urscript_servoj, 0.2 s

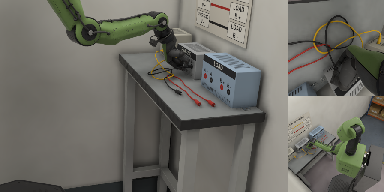R joints 25 3 74 -62 -105, 647 -239 42, 59 -62 -52, 21 74 -64, 2, tips 18 34 106, 18 57 108, 6 44 67, -10 41 59. Torso joints 759. Base. Camera -295 -1323 460, 53 77 -36, 83 -55 4
servoj([0.4310, 0.0498, 1.2858, -1.0764, -1.8290])
rq_move(251)
set_thumb([0.018, 0.034, 0.106])
set_index([0.018, 0.057, 0.108])
set_middle([0.006, 0.044, 0.067])
set_ring([-0.010, 0.041, 0.059])
set_torso([0.759])
set_base([0.000, 0.000, 0.0000])

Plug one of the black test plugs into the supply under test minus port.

servoj([0.4539, 0.0545, 1.2563, -1.0641, -1.8288])
rq_move(255)
set_thumb([0.021, 0.055, 0.094])
set_index([0.023, 0.037, 0.094])
set_middle([0.006, 0.044, 0.064])
set_ring([-0.010, 0.041, 0.057])
